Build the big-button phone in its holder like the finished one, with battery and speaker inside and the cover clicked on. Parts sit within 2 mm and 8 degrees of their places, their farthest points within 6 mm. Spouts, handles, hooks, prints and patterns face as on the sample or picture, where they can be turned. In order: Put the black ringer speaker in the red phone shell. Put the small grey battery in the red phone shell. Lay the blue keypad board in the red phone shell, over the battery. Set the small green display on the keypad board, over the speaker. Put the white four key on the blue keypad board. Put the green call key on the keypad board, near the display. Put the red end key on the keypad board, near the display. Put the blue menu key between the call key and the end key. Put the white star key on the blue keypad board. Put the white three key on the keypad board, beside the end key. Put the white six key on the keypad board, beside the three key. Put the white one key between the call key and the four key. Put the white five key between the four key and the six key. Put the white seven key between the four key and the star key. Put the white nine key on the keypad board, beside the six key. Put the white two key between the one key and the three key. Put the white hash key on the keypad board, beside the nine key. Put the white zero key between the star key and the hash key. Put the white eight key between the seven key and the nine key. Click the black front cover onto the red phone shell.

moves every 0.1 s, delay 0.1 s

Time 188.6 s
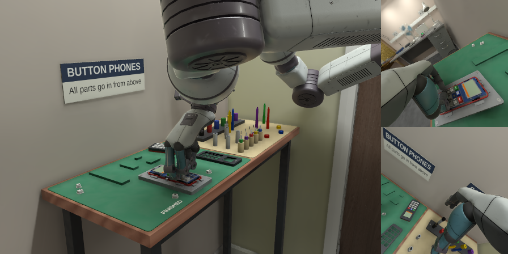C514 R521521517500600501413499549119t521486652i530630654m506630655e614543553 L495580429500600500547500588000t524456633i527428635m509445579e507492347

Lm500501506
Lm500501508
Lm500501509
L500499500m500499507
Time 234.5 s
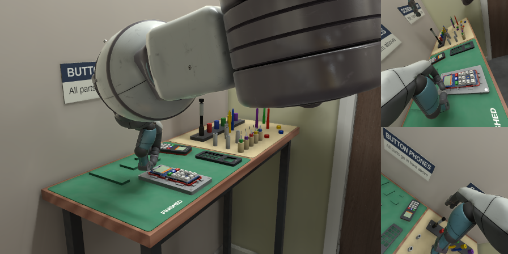C514 R521521517500600501413499549119t521486652i530630654m506630655e614543553 L477575432499600499481499402000t524456634i527429636m509445579e522497312

L545506503500521498500e500502500
L534506503500516499500
L523506502500511499500
L513506501500506499500
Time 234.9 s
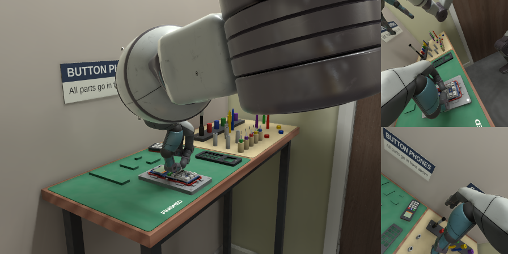C514 R521521517500600501413499549119t521486652i530630654m506630655e614543553 L494577433499600500456499410000t524456634i527429636m509445579e523498312

hold
hold
hold
hold
hold
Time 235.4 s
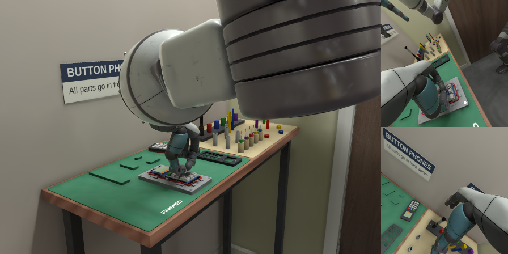C514 R521521517500600501413499549119t521486652i530630654m506630655e614543553 L496578433500600500453500412000t524456634i527429636m509445579e522499312

L502502500
L504504501
L504505500
L502504500
L501503500
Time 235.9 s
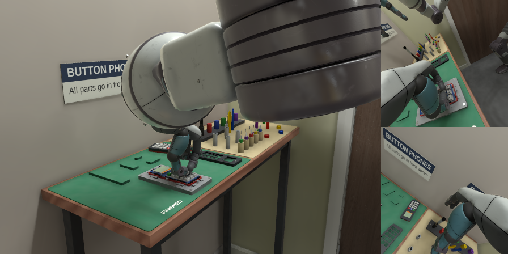C514 R521521517500600501413499549119t521486652i530630654m506630655e614543553 L497579433500600500453500412000t524456634i527429636m509445579e523500312

L500503500
hold
Lt501496498i501504498m500499499
L500500500t500498499i500501499m500500499
